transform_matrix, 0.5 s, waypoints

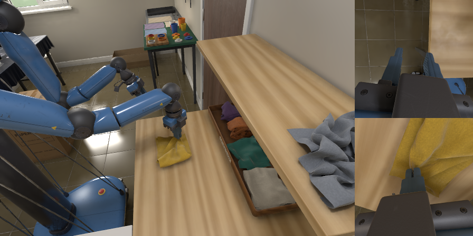R 625 9 57, 3 0 -100, -77 -64 -2, 2. L 493 276 90, 41 -6 -91, -16 -99 0, 40. Base. Camera 590 -596 668, 5 76 -65, 99 -13 -8
right matrix: 0.640 -0.768 0.030 0.625 -0.768 -0.641 0.002 0.009 0.018 -0.024 -1.000 0.057; gripper: 0.002
left matrix: 0.896 -0.159 0.414 0.493 -0.146 -0.987 -0.064 0.276 0.419 -0.003 -0.908 0.090; gripper: 0.040
base: 0.000 0.000 0.000

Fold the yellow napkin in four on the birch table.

right matrix: 0.365 -0.929 0.066 0.642 -0.931 -0.366 0.007 0.026 0.018 -0.064 -0.998 0.052; gripper: 0.000
